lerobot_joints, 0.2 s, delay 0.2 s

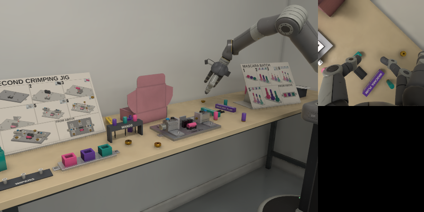R joints 19 43 -74 106 55 66 -1, 299 -584 980, 29 -34 -89, -75 -67 1, 54, tips 0 -40 176, 30 125 157, 0 38 178, -30 125 156. Torso joints 690. Base. Camera 1395 465 1283, -55 -79 -27, -82 57 0
{"j1.pos": 18.5, "j2.pos": 43.4, "j3.pos": -74.1, "j4.pos": 105.5, "j5.pos": 54.9, "j6.pos": 66.0, "j7.pos": -1.0, "grip.pos": 36, "thumb_x.pos": 0.0, "thumb_y.pos": -40.0, "thumb_z.pos": 175.6, "index_x.pos": 30.3, "index_y.pos": 124.9, "index_z.pos": 156.6, "middle_x.pos": 0.0, "middle_y.pos": 37.6, "middle_z.pos": 177.7, "ring_x.pos": -30.3, "ring_y.pos": 125.1, "ring_z.pos": 156.5, "t1.pos": 690.0, "forward.pos": 0.0, "left.pos": 0.0, "turn_left.pos": 0.0}

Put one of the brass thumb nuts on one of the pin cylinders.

{"j1.pos": 34.9, "j2.pos": 56.3, "j3.pos": -72.0, "j4.pos": 83.1, "j5.pos": 41.5, "j6.pos": 82.3, "j7.pos": 14.8, "grip.pos": 36, "thumb_x.pos": 0.0, "thumb_y.pos": -40.4, "thumb_z.pos": 175.6, "index_x.pos": 30.3, "index_y.pos": 124.8, "index_z.pos": 156.7, "middle_x.pos": 0.0, "middle_y.pos": 38.0, "middle_z.pos": 177.8, "ring_x.pos": -30.3, "ring_y.pos": 125.0, "ring_z.pos": 156.6, "t1.pos": 690.3, "forward.pos": -0.2, "left.pos": 0.0, "turn_left.pos": 0.0}
